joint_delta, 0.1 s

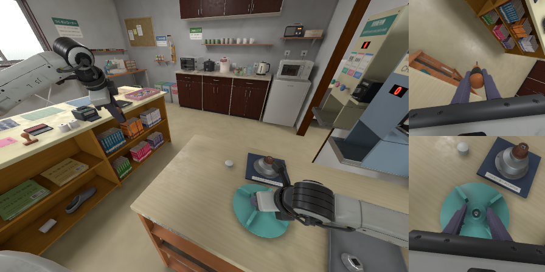R joints 80 33 -96 115 -130 69 67, 492 -52 51, 47 20 -86, 39 -92 0, 53. L joints 110 79 -87 92 -106 93 146, 500 560 279, 39 27 -88, 60 65 47, 28. Torso joints 359. Base. Camera 152 34 527, 77 32 -56, 38 -92 0

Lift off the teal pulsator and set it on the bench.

R484497483493474484511490 L495505497506499493503490 T505 B500500500
